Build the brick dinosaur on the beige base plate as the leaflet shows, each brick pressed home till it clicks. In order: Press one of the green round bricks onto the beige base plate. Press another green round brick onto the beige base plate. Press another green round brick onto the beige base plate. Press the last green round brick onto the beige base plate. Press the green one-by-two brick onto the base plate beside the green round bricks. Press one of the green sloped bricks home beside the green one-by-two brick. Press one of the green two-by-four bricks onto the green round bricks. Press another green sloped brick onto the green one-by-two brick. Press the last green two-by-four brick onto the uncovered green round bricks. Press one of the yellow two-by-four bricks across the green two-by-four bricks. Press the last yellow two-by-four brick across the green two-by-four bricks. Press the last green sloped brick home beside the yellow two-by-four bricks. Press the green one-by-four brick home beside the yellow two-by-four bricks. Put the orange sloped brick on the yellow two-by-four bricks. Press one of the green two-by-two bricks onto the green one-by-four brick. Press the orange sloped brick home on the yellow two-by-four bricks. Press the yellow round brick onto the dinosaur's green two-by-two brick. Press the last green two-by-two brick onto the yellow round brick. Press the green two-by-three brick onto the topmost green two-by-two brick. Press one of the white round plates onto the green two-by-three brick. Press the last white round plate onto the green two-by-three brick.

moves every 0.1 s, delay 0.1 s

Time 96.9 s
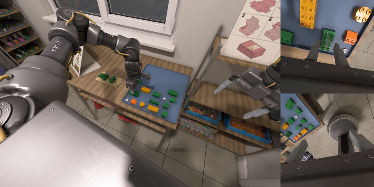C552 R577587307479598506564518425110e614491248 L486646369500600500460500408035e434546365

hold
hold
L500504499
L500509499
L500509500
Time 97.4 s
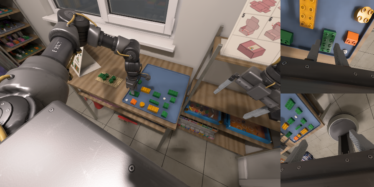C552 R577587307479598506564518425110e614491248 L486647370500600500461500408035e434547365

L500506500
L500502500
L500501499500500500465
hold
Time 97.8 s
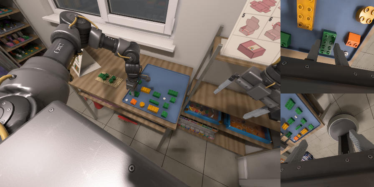C552 R577587307479598506564518425110e614491248 L486649369500600500461500408035e434549365

L500500500
hold
L500498500
L500491500
L499482501
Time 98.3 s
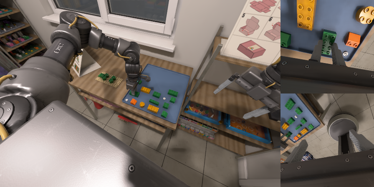C552 R577587307479598506564518425110e615491248 L486649370500600500461500408024e434549365

L493473505
L484469510500499500500
L472471519500492500500
L462478526500484500500e464485492
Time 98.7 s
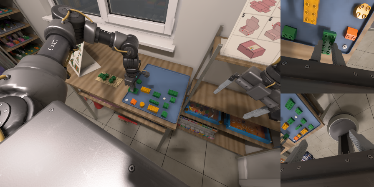C552 R577587307479598506564519425110e614491248 L483640371500600500461500408024e430543365

L456486531499475500500
L454490532500471500500
L454492532500469500500
L454494532500469501500
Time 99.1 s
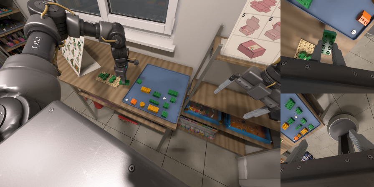C552 R577586307479598506564518425110e615491248 L468633383501600500490500401024e416539361

L453496533500469501500
L453498532500469501500
L455500532501469500500
L457502530501469500500
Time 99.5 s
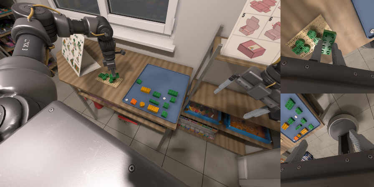C552 R577586307479598506564519425110e614491248 L449631395500600499531499405024e407541358

L461504527501469500500e495503498
L466506523500469501500
L476510518500469501500
L484515511500470501500
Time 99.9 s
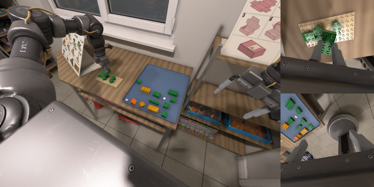C552 R577586307479598506564518425110e615491248 L434633406501600500568499426024e404542357

L492516506501475500500
L497513502501482500500
L500508500500491500500
L501503499500497500500
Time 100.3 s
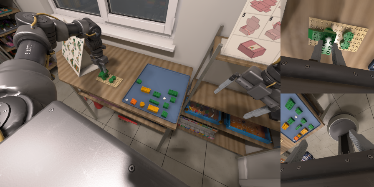C552 R577586307479598506564518425110e615491248 L429638409500600500589500454024e405547358

hold
hold
L500499500
hold
hold
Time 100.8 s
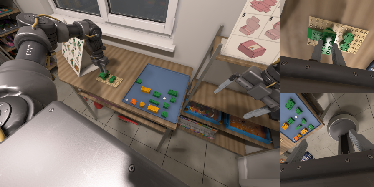C552 R577586307479598506564518425110e615491248 L430639409500600500590500457024e405547358

L500499500
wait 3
L500504500
L501508500
L501509500
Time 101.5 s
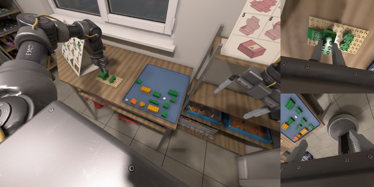C552 R577586307479598506564518425110e614491248 L429640409500600500590500456024e405547358

L500507500
L500505500
L500505499
L500506500
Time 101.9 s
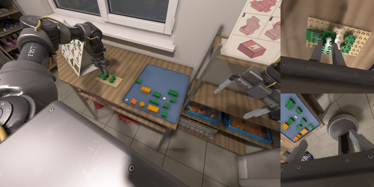C552 R577586307479598506564518425110e614491248 L430643409500600500590500456024e406549358

L500508500
L500512500
L500515500
hold
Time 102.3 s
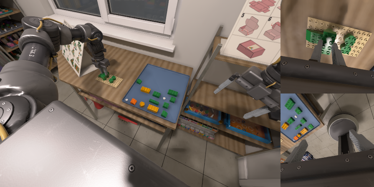C552 R577586307479598507564519425110e614491249 L429644410500600501590501457024e406550359

hold
L499505500
L500500500499499500510
L500499500499500500509
hold
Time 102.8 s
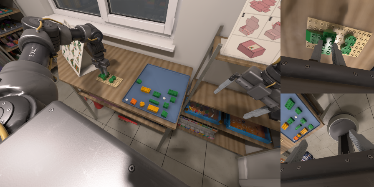C552 R577586307479598506564519425110e614491248 L430644409500600501590500457024e406550359

hold
L500497499
L500490500
L502482500500498500500
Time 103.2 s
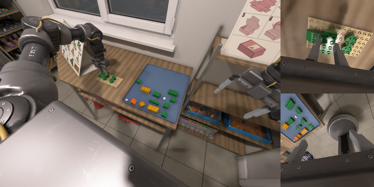C552 R577586307479598506564518425110e614491248 L430643409500600500590500456033e406550359

L515477497500491500500
L530478494500484500500
L546484491500477500500
L554492490500472500508e525492509
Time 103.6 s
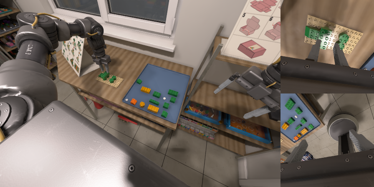C552 R577586307479598506564518425110e615491248 L435636408500600500594500466033e407546359

L558498490500469500500e532494511
L558500490500469500500e535494510
L559502489500469500500e540499510
L558504489499469500500e540502509
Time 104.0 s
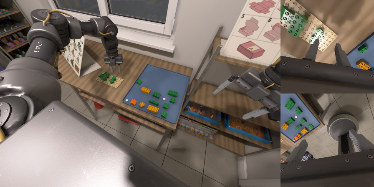C552 R577587307479598506564518425110e615491248 L457635405500600501600500505041e418545362

L558504490500468499500e542500507
L554509490500469499500e544504505
L549510491500469500500e539507504
L542511492500469500500
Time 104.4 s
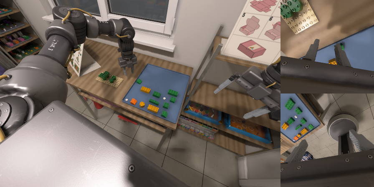C552 R577586307479598506564518425110e614491248 L479636401500600500589500545041e434544365

L531516494500469500500
L522519497500470499500
L511518499500475499500
L504515500500482500500
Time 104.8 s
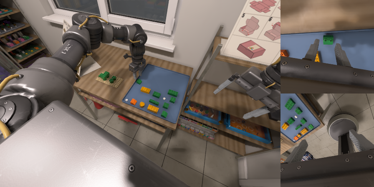C552 R577587307479598506564518425110e614491248 L492642398500600500563500577041e446551366

L501508500500491500500
L500504499
hold
hold
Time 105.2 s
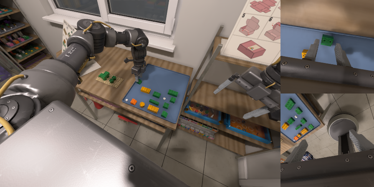C552 R577587307479598506564518425110e614491248 L494646398500600500550500587041e448554366

hold
L500507500
L500513500
L500516500
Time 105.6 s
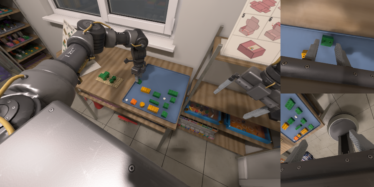C552 R577587307479598506564518425110e615491248 L494648398500600500550500587041e447555366

L500513500
L500508500
L500504500500500500460
hold
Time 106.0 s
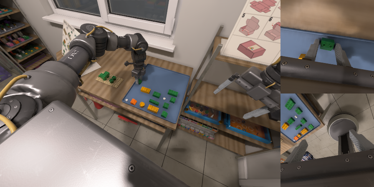C552 R577587307479598506564518425110e615491248 L494652398500600500550500587041e449558365

hold
hold
L499498499
L499491499
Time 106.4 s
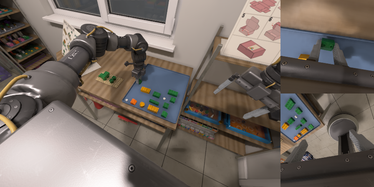C552 R577587307479598506564518425110e614491248 L494652398500600500550500587030e449558365

L499482500
L497474501
L492472502500502500500e490477500
L484476503500510500500e485474501
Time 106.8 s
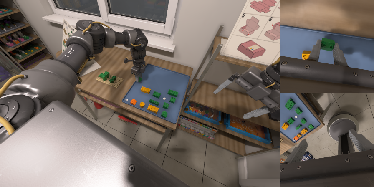C552 R577587307479598506564518425110e614491248 L493645398500600500550500587030e447555366

L477481504500520500500e481475500
L472485505500529500500
L472489506500534500500
L471492506500536500500
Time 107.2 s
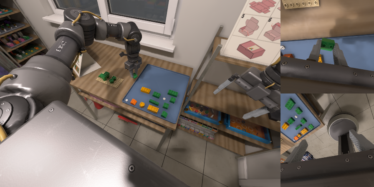C552 R577587307479598506564518425110e615491248 L484638400500600500573500569030e440546366

L470492506500537500500
L470493506500537500500
L470493506500537500500
L469495506500537501500
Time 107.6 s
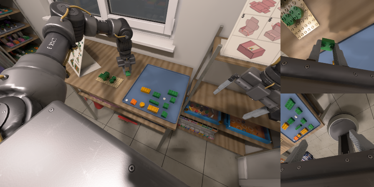C552 R577587307479598506564518425110e615491248 L472635402500600500597500526030e431542365

L469495506500537500500
L470496506500537500500e478497495
L469496506500537500500e477502495
L469497506500537500500e479502495
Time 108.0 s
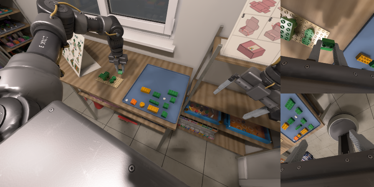C552 R577587307479598506564518425110e615491248 L460633405500600500597500475030e423539363

L469498506500537500500e482498495
L469499506500537501500e482501495
L470499506501538500500
L469499506500538500500e483503495
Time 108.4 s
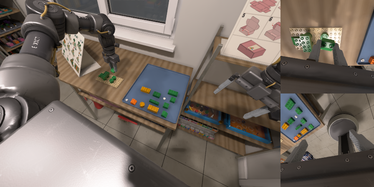C552 R577587307479598506564518425110e615491248 L448632407500600500573500432030e416539361

L469500506500538500500e484504495
L469501506500537501500
L470502506500537500500e488505496
L470502506500537500500
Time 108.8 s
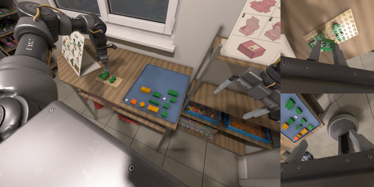C552 R577587307479598506564518425110e615491248 L436633410500600500531500405030e410540359

L470505505500537500500
L474509505501538500500e491507497
L481514504500536500500
L489516502500530500500
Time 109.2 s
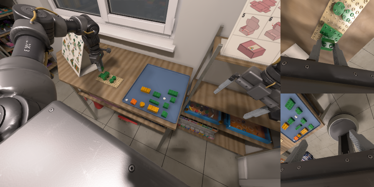C552 R577587307479598507564518425110e615491248 L425635412500600500481500402030e406542358

L496514501500522500500
L499508500
L500503500500504500500
L500500500500501500500
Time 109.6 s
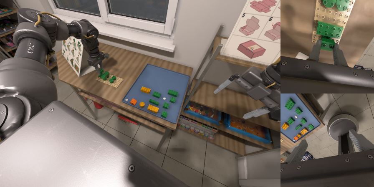C552 R577587307479598506564518425110e614491248 L423640412500600500457500410030e406545358

hold
hold
L501504500
L501508500
L501511500
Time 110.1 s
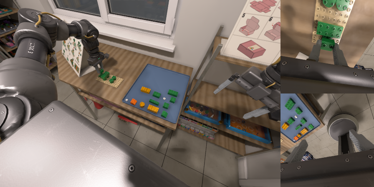C552 R577587307479598506564518425110e615491248 L423640412500600500456500410030e406545358

L502511500
L502510499
L501508499
L500505500501500500500
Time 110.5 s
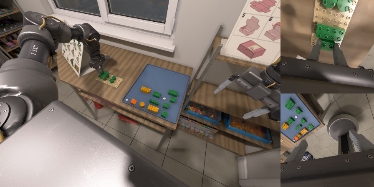C552 R577587307479598506564518425110e615491248 L424645412500600500456500410030e407547359

L500504500
L500505500
L500507500
L500509500
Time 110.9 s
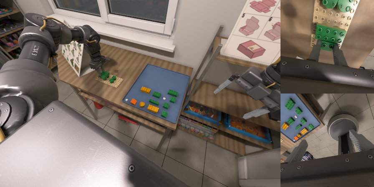C552 R577587307479598507564519425110e614491248 L424646412500600501456501410030e407548359

L500511500
hold
hold
hold
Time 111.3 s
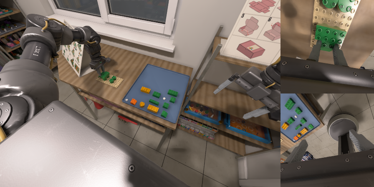C552 R577587307479598507564519425110e614491249 L424647413500600501456501410030e408549360

L500504500
L500501500499500500510
L500500500
hold
hold
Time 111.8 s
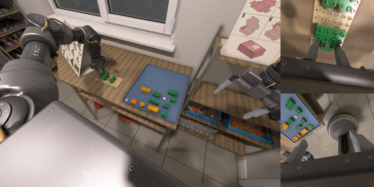C552 R577587307479598506564518425110e615491248 L424647412500600500456500410040e408549359

L500497499
L500489499
L503481499
L518478495
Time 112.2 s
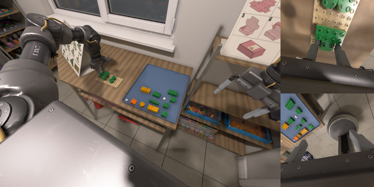C552 R577587307479598506564518425110e615491248 L424646412500600500456500410040e408548359

L535481488
L550487483
L557492481500500500495
L560495481
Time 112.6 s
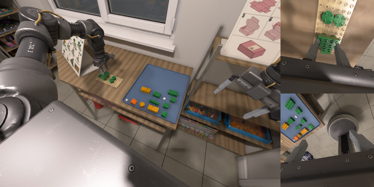C552 R577587307479598506564518425110e615491248 L435638408500600500456500410040e408543359

L560496481
L559497481
L560498480e534495508
L559499480
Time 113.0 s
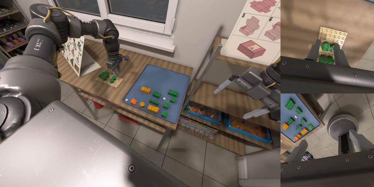C552 R577587307479598506564518425110e615491248 L459637401500600500456500410035e418542362

L560499480
L560500480
L560500481
L559500481
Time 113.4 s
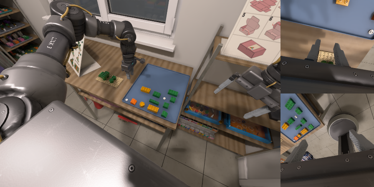C552 R577586307479598506564518425110e614491248 L482636393500600500456500410035e434541365

L559501481
L560502480
L560502481500499500500
L561502480
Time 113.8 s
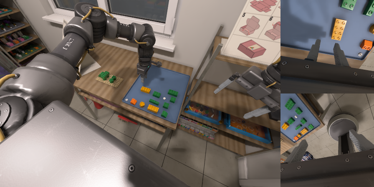C552 R577586307479598506564518425110e614491248 L505636386500600500457500410035e453543365

L560503480
L559504481
L557505481
L553506483500500499500
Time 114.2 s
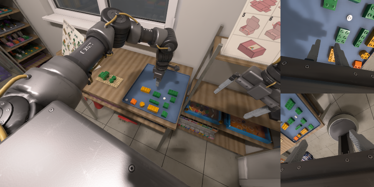C552 R577586307479598506564518425110e614491248 L529638378499600500457500410035e476545360

L548507485
L538510488
L529511490
L516513495
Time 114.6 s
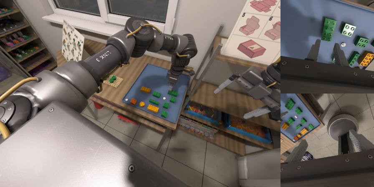C552 R577586307479598506564518425110e614491248 L548641372500600500457500410035e494550350

L506514498
hold
L499504501
hold
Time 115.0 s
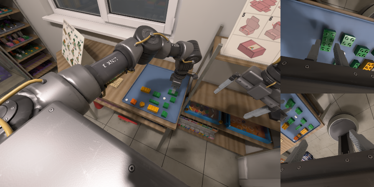C552 R577586307479598506564518425110e614491248 L552645371500600500457500410035e500554347

hold
hold
L500504499
L500508499
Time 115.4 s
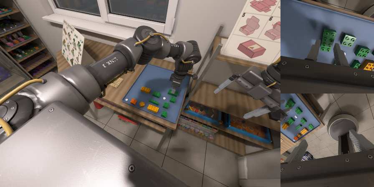C552 R577586307479598506564518425110e614491248 L552646371500600500457500410035e499554347

L500509499
L500506500
hold
hold
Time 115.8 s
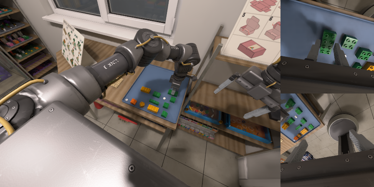C552 R577586307479598506564518425110e614491248 L552649371500600500457500410035e500556347

hold
L499500500500500500465
hold
L500500500
hold
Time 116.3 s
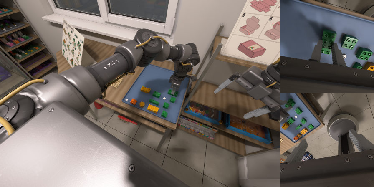C552 R577586307479598506564518425110e614491248 L552649371500600500457500410025e500556347

hold
hold
L500495500
L500486500
L494476502
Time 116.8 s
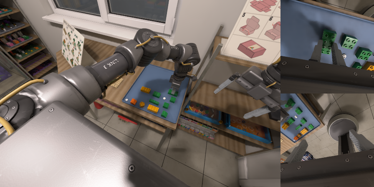C552 R577586307479598506564518425110e614491248 L552648371500600500457500410024e500556347

L485469504
L472470508500497500500
L460476511500492500500
L452484514500486500500
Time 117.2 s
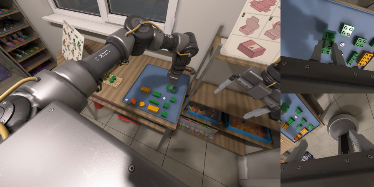C552 R577586307479598506564519425110e614491248 L545637373500600501460501409024e492548352

L449488515499482500500e451483521
L449490515499480500500e452483517
L449491514499480501500
L448493514500480500500
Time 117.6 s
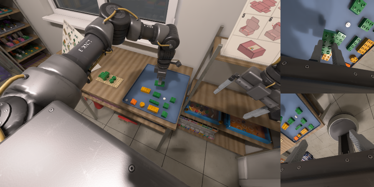C552 R577587307479598506564518425110e615491248 L525632378501600500483500402024e473542360

L449494515500480500500e453492509
L447495516500479500500e453489506
L448496515500479501500
L448496515500479500500
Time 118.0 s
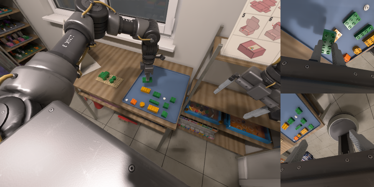C552 R577587307479598506564518425110e615491248 L505630384500600500510500401024e454538364

L448497515500480500500
L448498515500480500500
L448499515500480501500
L448499515500479501500
